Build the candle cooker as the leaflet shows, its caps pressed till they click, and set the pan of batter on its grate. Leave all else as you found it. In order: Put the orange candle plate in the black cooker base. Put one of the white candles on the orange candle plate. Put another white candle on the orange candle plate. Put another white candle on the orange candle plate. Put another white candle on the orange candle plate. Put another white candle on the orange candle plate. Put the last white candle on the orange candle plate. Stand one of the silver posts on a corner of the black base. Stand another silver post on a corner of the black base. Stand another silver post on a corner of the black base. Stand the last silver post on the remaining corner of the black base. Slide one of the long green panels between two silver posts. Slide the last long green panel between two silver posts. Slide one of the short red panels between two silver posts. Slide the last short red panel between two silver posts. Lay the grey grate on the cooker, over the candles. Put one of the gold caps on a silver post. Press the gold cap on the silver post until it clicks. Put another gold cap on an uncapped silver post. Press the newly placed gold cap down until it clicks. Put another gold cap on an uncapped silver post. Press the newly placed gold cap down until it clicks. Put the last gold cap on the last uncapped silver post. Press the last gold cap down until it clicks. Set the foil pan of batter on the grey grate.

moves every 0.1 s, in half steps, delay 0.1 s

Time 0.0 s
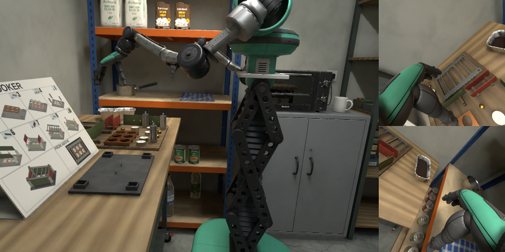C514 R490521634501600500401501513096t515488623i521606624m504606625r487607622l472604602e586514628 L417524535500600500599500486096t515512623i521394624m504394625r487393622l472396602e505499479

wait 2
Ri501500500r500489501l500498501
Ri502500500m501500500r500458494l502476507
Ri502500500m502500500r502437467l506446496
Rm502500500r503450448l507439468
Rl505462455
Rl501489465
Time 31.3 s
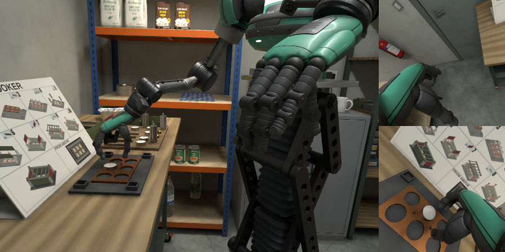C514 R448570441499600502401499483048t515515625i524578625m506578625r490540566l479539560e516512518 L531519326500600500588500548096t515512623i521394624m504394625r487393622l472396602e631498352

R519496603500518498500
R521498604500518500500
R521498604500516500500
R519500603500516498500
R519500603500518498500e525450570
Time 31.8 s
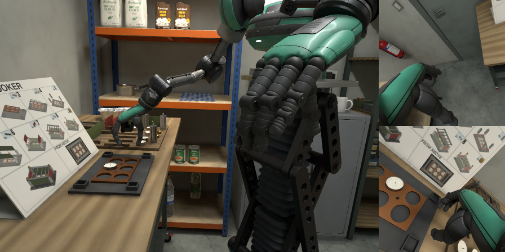C514 R453569470500600502400500499048t515515625i524578625m506578625r490540566l479539560e524504539 L531519326500600500588500548096t515512623i521394624m504394625r487393622l472396602e631498352

R517500599500518500500
R516500591500514500500
R512500574500512500500
R509500554500510498500
R505500527
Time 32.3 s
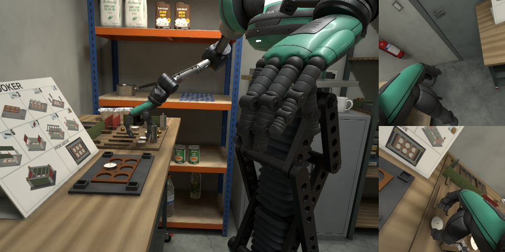C514 R457569491500600501401500512048t515515625i524578625m506578625r490540566l479539560e530492553 L531519326500600500588500548096t515512623i521394624m504394625r487393622l472396602e631498352

R501500508
hold
hold
R502514500502500500500
R504530501
R502536500
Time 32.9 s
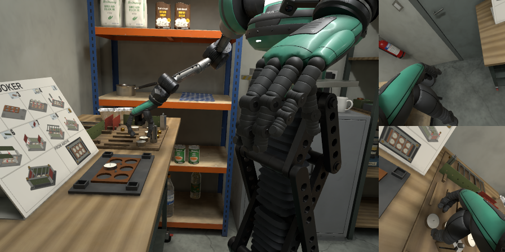C514 R457571493501600502401501513048t515515625i524578625m506578625r490540566l479539560e531493552 L531519326500600500588500548096t515512623i521394624m504394625r487393622l472396602e631498352

R500530500
R500518500
hold
hold
Rt500503500i500497500m500497500
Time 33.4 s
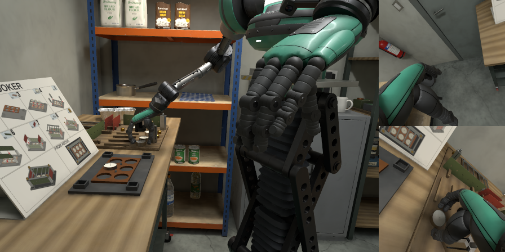C514 R458576493501600502401501513048t515515625i524578625m506578625r490540566l479539560e532496550 L531519326500600500588500548096t515512623i521394624m504394625r487393622l472396602e631498352

Rt500506500i500495500m500495500
Ri500495500m500495500
Rt500505500i500495500m500495500
Rt500505500i500495500m500495500
Rt500505500i500495500m500495500
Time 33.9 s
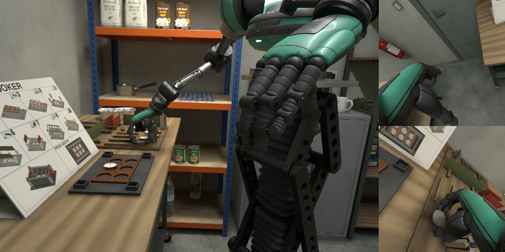C514 R458576493501600502401501513035t515522625i524571626m506571625r490540566l479539560e532496550 L531519326500600500588500548096t515512623i521394624m504394625r487393622l472396602e631498352

Rt500500499i500499500m500495500
Rt500504499i499498499m500499499
Rt500509498i499496499m500498499r500500499l500500499
Rt501514498i499494499m500497499r500500497l501500497
Rm500495499
